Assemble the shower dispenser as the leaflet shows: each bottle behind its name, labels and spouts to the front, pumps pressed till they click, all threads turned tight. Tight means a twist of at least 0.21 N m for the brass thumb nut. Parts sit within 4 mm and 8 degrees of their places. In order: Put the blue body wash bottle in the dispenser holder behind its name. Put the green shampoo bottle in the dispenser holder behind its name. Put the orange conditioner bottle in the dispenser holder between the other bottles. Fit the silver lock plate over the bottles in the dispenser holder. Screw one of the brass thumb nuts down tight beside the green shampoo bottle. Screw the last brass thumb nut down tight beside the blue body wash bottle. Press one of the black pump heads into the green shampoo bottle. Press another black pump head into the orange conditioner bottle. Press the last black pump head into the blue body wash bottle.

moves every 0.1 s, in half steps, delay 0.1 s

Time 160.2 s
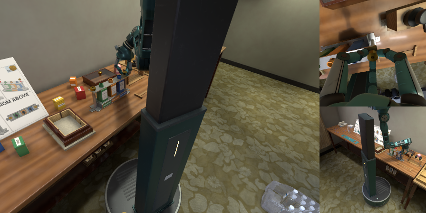C538 R460622491499600502599501515023t500479652i517510652m484509652e492573430

R501500498499616502500t500506498i492495496
R502500501499616502500t500507497m507496496
R502500501501612503500i491494495
R502498501502586501500t500503498i496497498m504498498
R502498501502548501500t500499500i501500500m500500501
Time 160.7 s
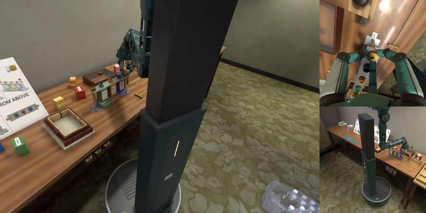C538 R459622490499600501563501422023t500479652i517510651m484509651e495575415

R502498501502492501500t500499500i501501500m499500500
R503500499501436498500t500498500i502501500m499501500
R502500501501400498500
R499500502501388498500
R499498502503384499500
